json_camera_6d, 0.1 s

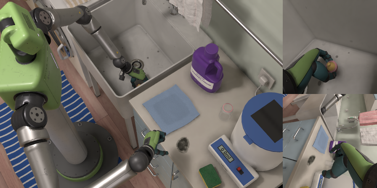R 91 206 1564, 69 20 70, -21 -87 45, 47, tips 15 4 124, 15 89 126, 7 43 74, -10 40 66, -21 39 60. L -9 -44 2203, 5 65 76, -100 1 5, 38, tips 16 -19 125, 24 -72 125, 6 -73 125, -10 -43 56, -22 -42 51. Camera 2510, -5 -45 -89
{"right": {"position": [0.091, 0.206, 1.564], "rotation": [-0.694, 0.457, 0.557, -0.207, -0.867, 0.453], "gripper": 0.047, "thumb": [0.015, 0.004, 0.124], "index": [0.015, 0.089, 0.126], "middle": [0.007, 0.043, 0.074], "ring": [-0.010, 0.040, 0.066], "little": [-0.021, 0.039, 0.060]}, "left": {"position": [-0.009, -0.044, 2.203], "rotation": [-0.028, 0.762, -0.647, -0.999, 0.009, 0.054], "gripper": 0.038, "thumb": [0.016, -0.019, 0.125], "index": [0.024, -0.072, 0.125], "middle": [0.006, -0.073, 0.125], "ring": [-0.010, -0.043, 0.056], "little": [-0.022, -0.042, 0.051]}}

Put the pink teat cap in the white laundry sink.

{"right": {"position": [0.091, 0.206, 1.564], "rotation": [-0.694, 0.457, 0.557, -0.207, -0.867, 0.453], "gripper": 0.047, "thumb": [0.015, 0.004, 0.124], "index": [0.015, 0.089, 0.126], "middle": [0.007, 0.043, 0.074], "ring": [-0.010, 0.040, 0.066], "little": [-0.021, 0.039, 0.060]}, "left": {"position": [-0.009, -0.044, 2.202], "rotation": [-0.028, 0.762, -0.647, -0.998, 0.010, 0.054], "gripper": 0.025, "thumb": [0.016, -0.020, 0.125], "index": [0.024, -0.071, 0.125], "middle": [0.006, -0.072, 0.125], "ring": [-0.011, -0.042, 0.056], "little": [-0.021, -0.041, 0.051]}}
